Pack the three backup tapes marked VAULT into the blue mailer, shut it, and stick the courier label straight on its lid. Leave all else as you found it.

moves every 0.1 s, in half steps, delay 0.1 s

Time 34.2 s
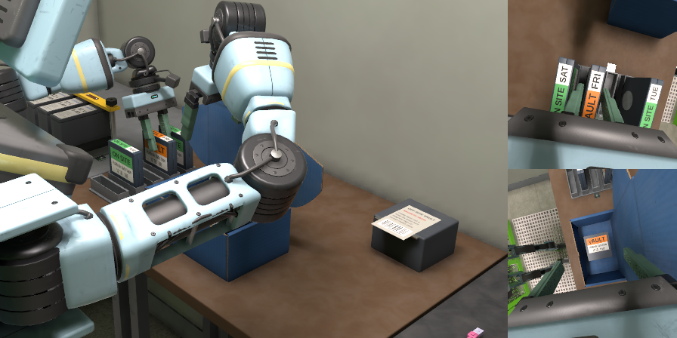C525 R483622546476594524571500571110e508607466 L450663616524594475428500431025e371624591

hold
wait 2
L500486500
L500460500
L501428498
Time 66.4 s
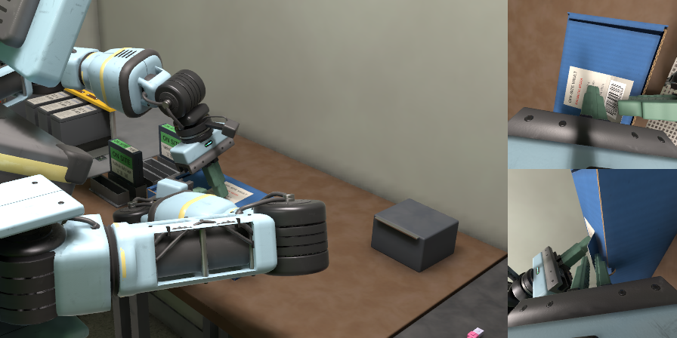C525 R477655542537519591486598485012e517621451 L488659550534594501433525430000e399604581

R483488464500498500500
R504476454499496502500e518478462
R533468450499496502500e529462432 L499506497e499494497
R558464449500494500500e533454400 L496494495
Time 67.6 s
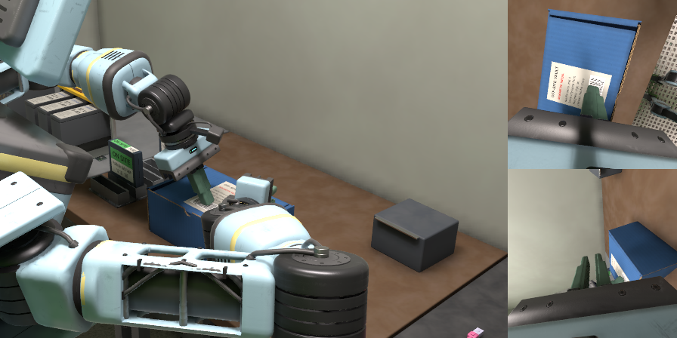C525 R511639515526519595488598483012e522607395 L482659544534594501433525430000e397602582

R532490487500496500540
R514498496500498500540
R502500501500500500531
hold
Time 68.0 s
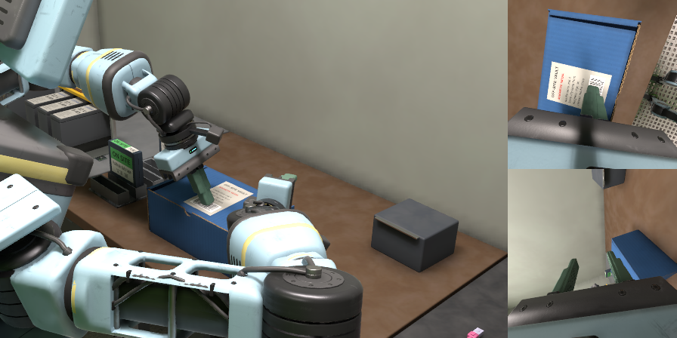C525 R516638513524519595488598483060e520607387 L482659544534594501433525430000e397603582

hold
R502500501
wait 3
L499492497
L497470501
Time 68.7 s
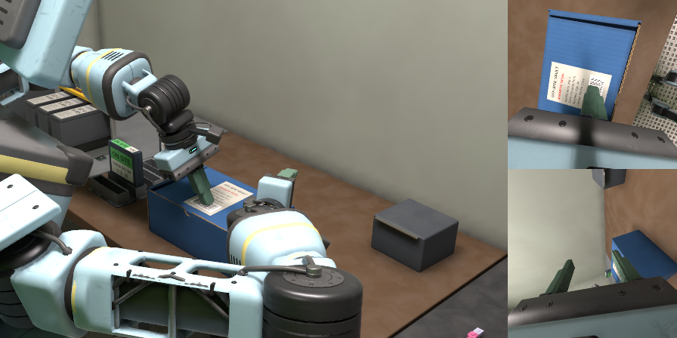C525 R516638513524519595488598483070e520607387 L482659544534594501433525430000e397603582

L491440509
L481424519500500500540
L468424531500500500540
L458432541500500500540e446468517
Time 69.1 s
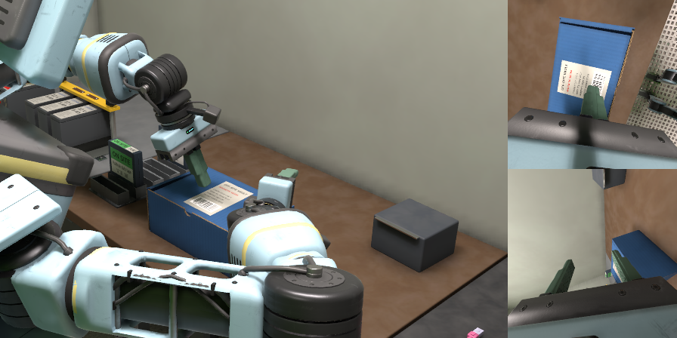C525 R517637513524519595488598483070e520607387 L480648546533594501433524430003e394598582

L454440544500500500540e447472515
L457446538500500500538e450482514
L468460531e464486508
L478474520
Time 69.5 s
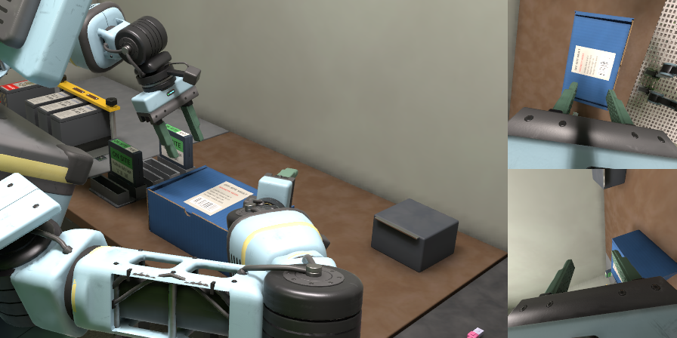C525 R516637513524519595488598483070e520607387 L470634554534594501433525430061e382592586

L490486511
hold
hold
L500500500
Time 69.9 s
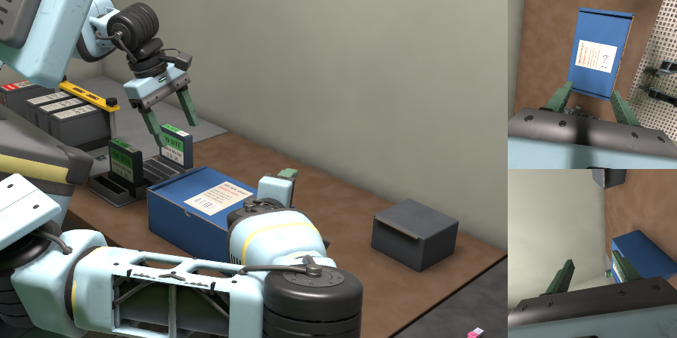C525 R517638513524519595488598483070e520607387 L467630557533594501433525430070e379591587

hold
hold
hold
hold
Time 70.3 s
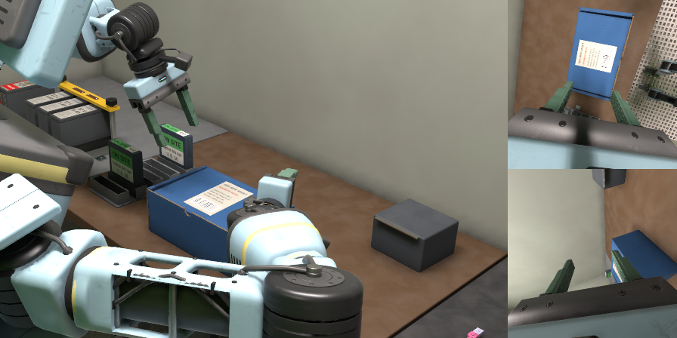C525 R517638513524519595488598483070e520607387 L467630557533594501433525430070e379591587

hold
hold
hold
hold
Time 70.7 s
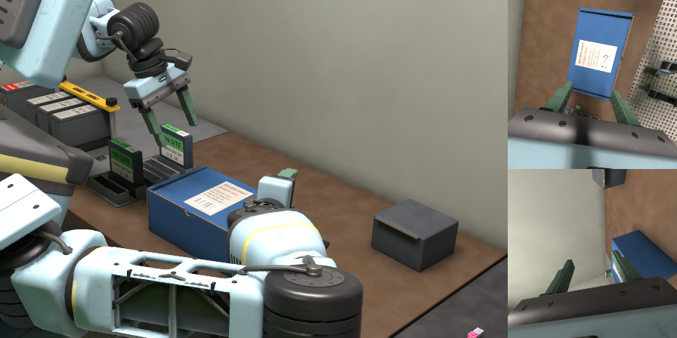C525 R517638513524519595488598483070e520607387 L467630557533594501433525430070e379591587

done
